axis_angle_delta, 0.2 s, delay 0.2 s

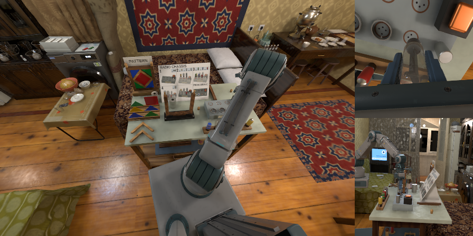R 427 -475 166, 0 0 -100, 14 -99 0, 35. Base. Camera -7 126 767, 56 -19 -81, -33 -95 0

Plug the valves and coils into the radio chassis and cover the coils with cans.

position: 4.8 -0.5 0.7; rotation: -0.01 0.00 1.00 35.3; gripper: 2.5
base: 0.0 0.0 0.0
